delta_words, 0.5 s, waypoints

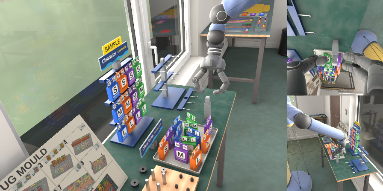R 236 566 925, -21 87 -45, 90 0 -43, 39, tips 0 -32 158, 15 30 160, -15 30 160. Base. Camera 692, -6 50 86, 99 13 0

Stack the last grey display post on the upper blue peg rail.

R left 16 down 61 near 31 tipaway 0 close 1t500500501i500500500m500500500 B500500500
